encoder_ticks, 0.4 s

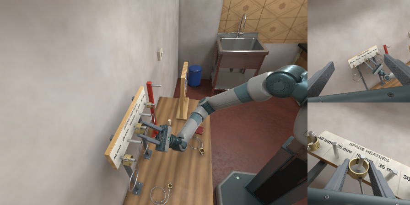R joints 4 44 -17 101 76 61 96, 608 -512 456, 62 -28 73, -70 -62 35, 49. L joints 67 44 -11 144 -86 62 16, 405 83 755, 33 -94 -7, -93 -30 -22, 128. Torso joints 870. Camera 752 -115 973, -37 -65 -66, -82 56 -10
2088,2546,1860,3196,2908,2740,3140,49,2805,2549,1927,3685,1069,2748,2235,128,870

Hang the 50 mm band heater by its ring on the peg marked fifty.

2089,2545,1859,3195,2908,2740,3139,76,2805,2549,1927,3685,1069,2748,2234,128,870
